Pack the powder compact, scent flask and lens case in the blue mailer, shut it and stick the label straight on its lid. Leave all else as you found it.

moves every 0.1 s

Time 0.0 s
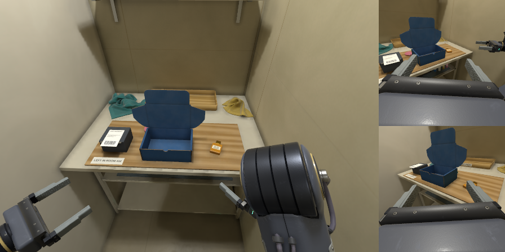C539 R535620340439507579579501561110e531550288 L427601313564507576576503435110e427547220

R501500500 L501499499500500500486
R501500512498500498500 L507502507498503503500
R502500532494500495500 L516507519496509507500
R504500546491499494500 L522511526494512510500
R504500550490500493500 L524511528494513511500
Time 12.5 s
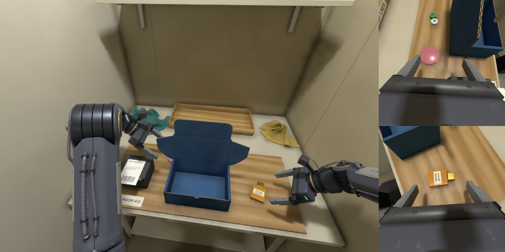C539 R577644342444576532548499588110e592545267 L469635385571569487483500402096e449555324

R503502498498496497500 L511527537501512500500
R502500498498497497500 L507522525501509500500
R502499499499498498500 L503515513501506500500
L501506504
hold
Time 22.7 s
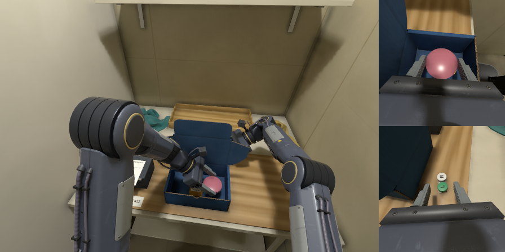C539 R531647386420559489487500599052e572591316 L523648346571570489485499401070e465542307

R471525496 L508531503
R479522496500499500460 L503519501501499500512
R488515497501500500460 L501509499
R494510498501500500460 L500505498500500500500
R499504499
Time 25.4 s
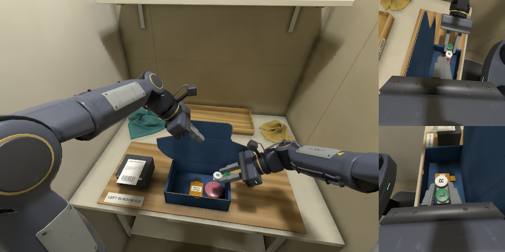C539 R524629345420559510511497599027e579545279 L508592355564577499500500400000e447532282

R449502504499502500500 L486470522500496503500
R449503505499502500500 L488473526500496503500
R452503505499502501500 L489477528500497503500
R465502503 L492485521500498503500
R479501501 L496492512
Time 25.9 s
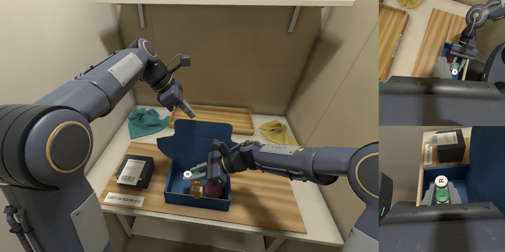C539 R499631347420559511514500599027e570546285 L502579368559581503506499400000e454533289

R492499500 L499496504501499500500
R498499499500500500500
R500499499
hold
R499503500
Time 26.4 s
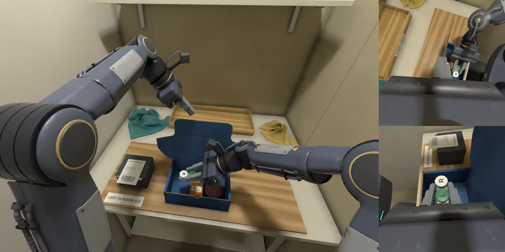C539 R496631347420559511514500599027e569546286 L501578370559581504507500400000e454533290

R493520505
R486539510
R484547511 L500500500
R487543509
R493532504
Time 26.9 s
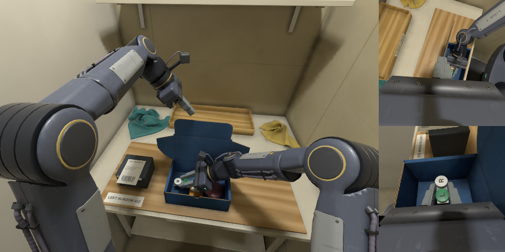C539 R490651352420559511514500599027e566558299 L501578370559581504507500400000e454533289

R498519501500501500512
R500509499
R500505499
hold
hold
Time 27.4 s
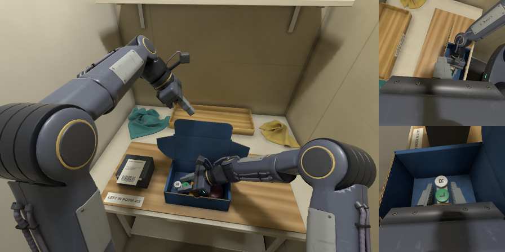C539 R489656352420559512514500599039e566562303 L501578370559581504507500400000e454533290

hold
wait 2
R502478496500500499500 L500509499
R506457493500500498500 L500517499
R517453487500502497500 L500514498
R528462482500503498461 L500507497
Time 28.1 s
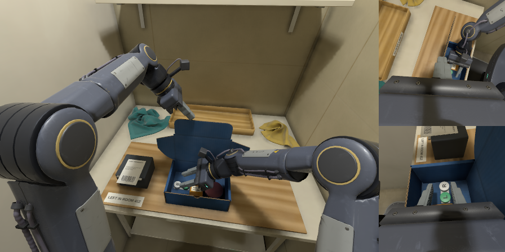C539 R493642350422561513516500599039e566552293 L501583370559581504507500400000e454533290

R538470481500503499500 L500503495
R546478483499502499500 L499503492
R549486488499501499500 L499504489
R552491493500501499500 L498505486
R553493497500501499500 L498509482499500501500
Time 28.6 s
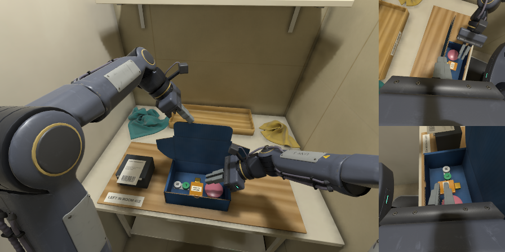C539 R514631343423562515520500598008e576542277 L501584367559580505507501400000e451532286

R553494499499502499500 L498513480
R552492502500502500500 L498520479
R551489506500503500500 L498527480
R550486512500503500500 L498532482
R544483517501502499500 L498529486
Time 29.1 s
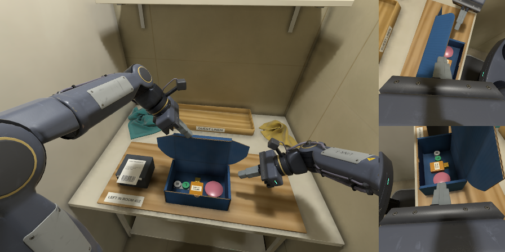C539 R545626345424563519525500597000e583542271 L499592356559581504507500400000e442532280

R535483523506498498500 L499529490
R524484527511493497500 L500529495
R516484531514491496500 L500528501
R512484532514491496500 L501525506e517500511
R507488524511493497500 L501522509e521500514
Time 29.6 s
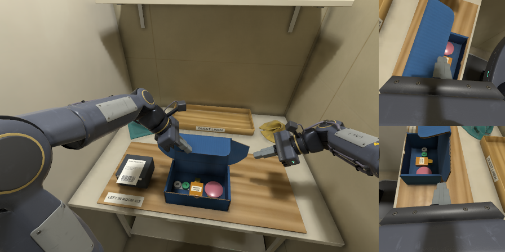C539 R558617360426563523513480597000e586547278 L499607355559581504507500400000e445532282

R504493514507496498500 L501518511
R501496506503498499500 L501511508
hold
hold
hold
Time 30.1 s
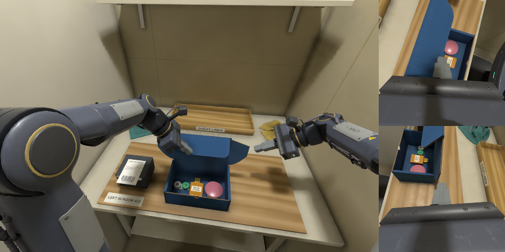C539 R559615364426563523508474596000e586549280 L499613358559581504507500400000e450532286

hold
hold
hold
R499500499
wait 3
L498481490
L497462482
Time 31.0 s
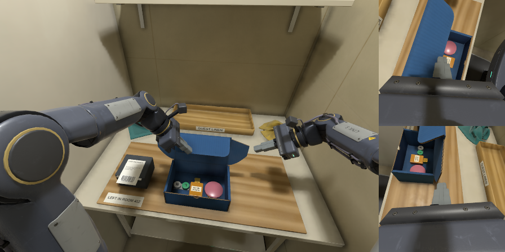C539 R559616364426563523508475596000e586549280 L499607355559581504507500400000e448532283

L498452487
L497452498
L485467507501502498500
L469483513503504496500
L461500519505507494500
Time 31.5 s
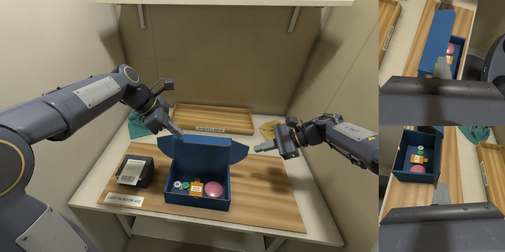C539 R559616364426563523508475596000e586549280 L490591358562579504503503400000e440532279

L460511523507508493500
L462517523507508493500
L461519523508508493500
L464522522508508494500
L466527522507508494500
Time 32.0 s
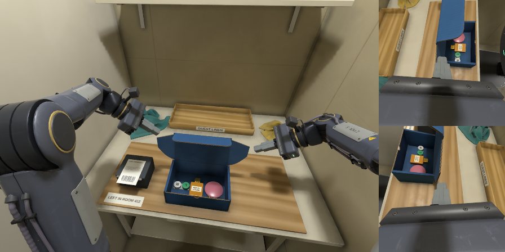C539 R559616364426563523508474596000e586549280 L469601371572570504489517402000e444535294

L474533521507508494500
L480536518506507494500
L488529512504505496500e502519532
R500499499 L495518507503503498500
L500507502502501499500
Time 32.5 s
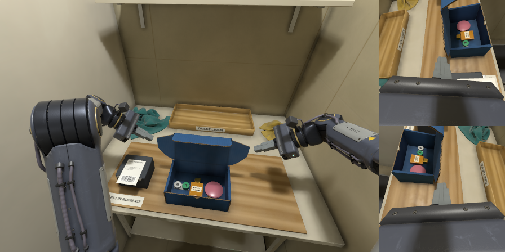C539 R559616364426563523508475596000e586549279 L462616378577563501481526405000e445545312

R500499499
hold
hold
R492500500 L507499497
R486499500 L514499494
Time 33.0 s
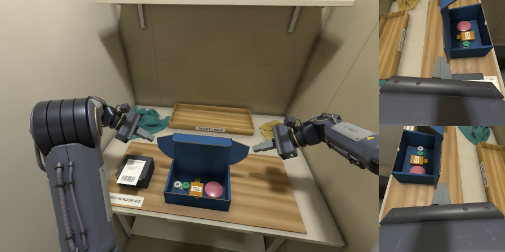C539 R557616364426563523508475596000e586548280 L464616378578563502481526405000e445545312

R486499497 L514499493
R491499495 L508499492
R494499493 L504499491
R493499491501500500500 L504499490
R492499488 L505499487
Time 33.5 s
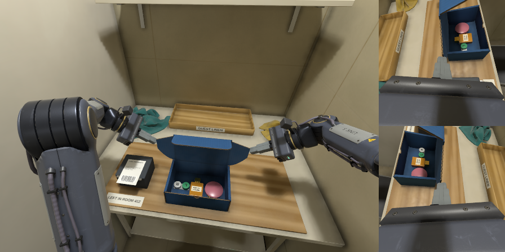C539 R555616362427564524509474596000e585546277 L466616374577564503482526405000e445542308

R489498485 L506499483
R486499482 L509499479
R481498479 L512498476
R476498480 L517498474
R474499483 L520499476
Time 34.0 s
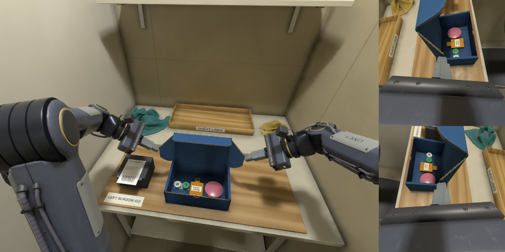C539 R546615352427563524509474596000e583542270 L471615363577563502481526405000e443537298

R471499487 L525499480
R469499492 L529499484
R469499500 L530499491
R473500504 L526499497
R498500501 L502499500
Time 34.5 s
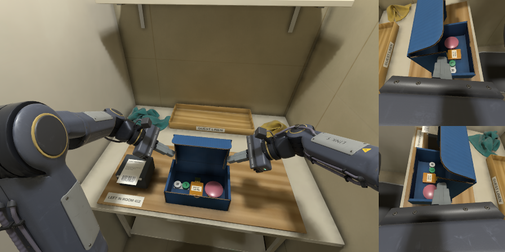C539 R532615351426563524509474596000e580540268 L485615358577563502481526405000e443535291

R525500495 L476499502e501502506
R540499499 L462499510
R540499508500500500540 L465500519500500500540
R524499520499499500540 L483499525500501500540
R506498527500498500540 L502497527500502500540
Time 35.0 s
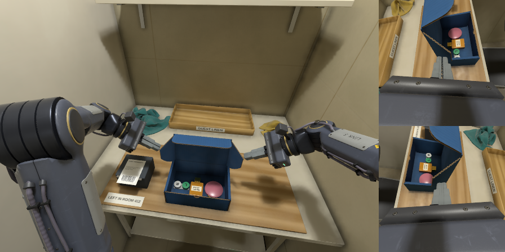C539 R548615356426563523508474596006e583542271 L471615367577563501480526405009e444538300

R497496530500497499540 L512496528500502501540
R496495528500498499537 L512496526500502501534
R497497517 L507497516
hold
hold
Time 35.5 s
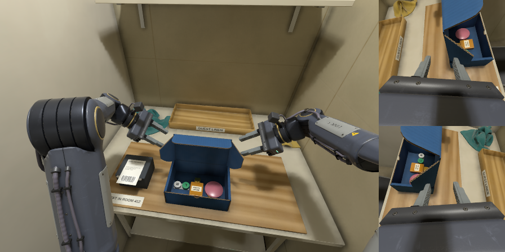C539 R546614366426564521505475597050e582547280 L475614376577564499478525406050e448542308

hold
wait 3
R501499499
hold
hold
hold
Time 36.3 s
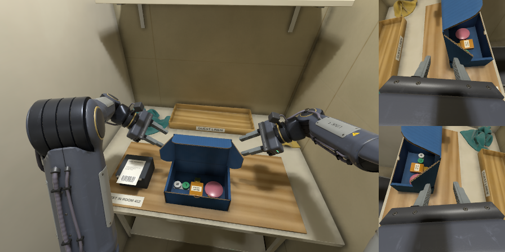C539 R547614366426564521505474596050e582547281 L475614376577564499478525406050e448542308

R493500496500499500500 L506499494500501500500
R485500493500498500500 L513499489500502501500
R481499492500496499500 L517499488501504501500
R482499494500496499500 L516499489501504501500
R482499498501497499500 L517499492501503501500
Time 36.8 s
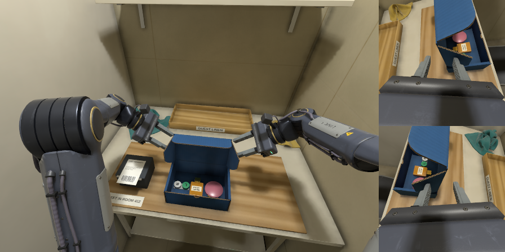C539 R540614363426565518501475597050e580546280 L481614372576565496473526407050e449540305

R483499498503498499500 L516499493502502500500
R488501490505498499500 L509501488505502499500
R492504480508499499500 L503504479508501499500
R494509473511499498500 L499509472511501499500e488490474
R495514471513499497500 L498514471513502499500
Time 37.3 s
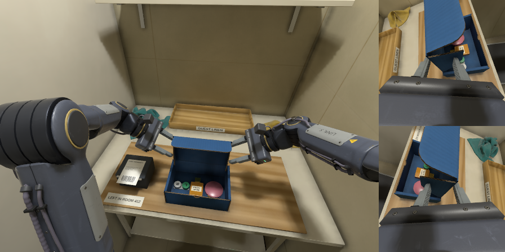C539 R534616357427564523497463593050e580542273 L485616364576565501471536412050e446536296

R496519474515498497500 L497519474515502499500
R497522477516498497500 L497522477516502499500
R500524481515497496500 L495524481516503499500
R504522486513497495460 L494523486515503500500
R511506498504499497460 L495515492510502501500
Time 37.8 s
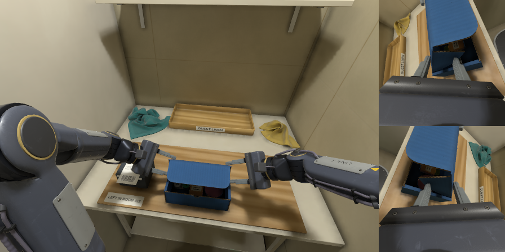C539 R533627346430561537490440579050e585541265 L482627353578560516468561427051e439535290

R516487510494502499460
R511475519488505500500 L499501499
R499473522485507502460
R480478520484508503472
R464486515484507503500
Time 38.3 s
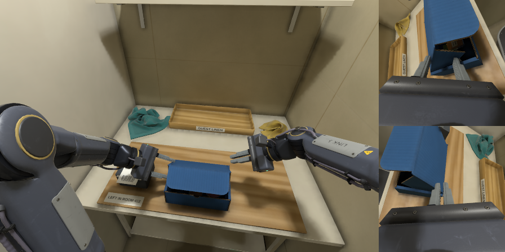C539 R534617355432567530499458591000e579540269 L482629352578560518467563430051e439535290

R454494508484507503500
R449498505484507503500
R448500503486507503500
R449502500486507502500
R455505496485507502500
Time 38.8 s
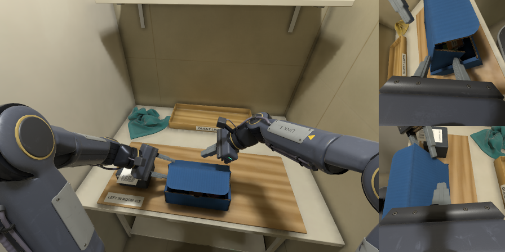C539 R508616358432571519512486598000e566541279 L482629352578560518467563430051e439535290

R465509492485506502500
R481511489491504501500
R493510489 L498499499
R499506492 L489497498498499500500
R501503496500500500500 L480494496496497499460
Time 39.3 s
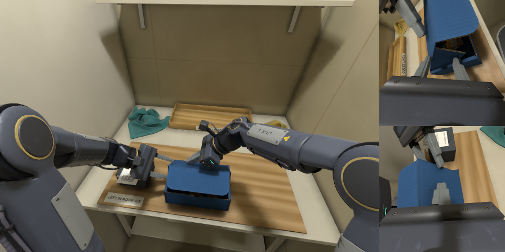C539 R498621354432572513518499598000e561542281 L480628352578560517467562429050e438535289

L484487491492494498460
L492481483488492497460
L499478478486491496500
L502479477486491496460
L505483478486491496500
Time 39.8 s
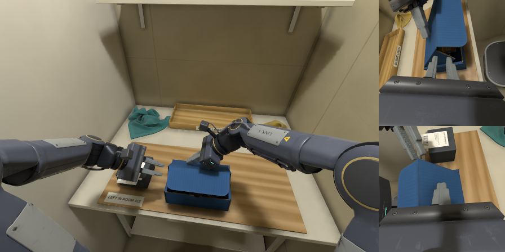C539 R498621354432572513518500598000e561542281 L476619344579559516482547414012e430534274

L508486479485491496500
L512488479485491496500
L515492480485491497500
L518495481485490497500
L520498483486490497500
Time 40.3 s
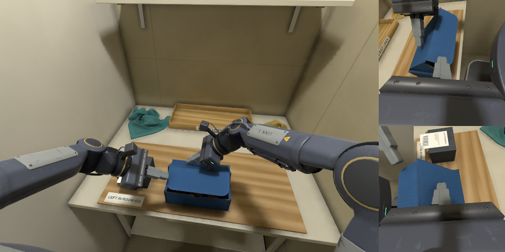C539 R498621354432572513518500598000e561542281 L482615334580558514501522402000e421537262

L521501483486491497500
L520503485486491497500
L515502489489493498500
L510501493494496499500
L505500496498499499500
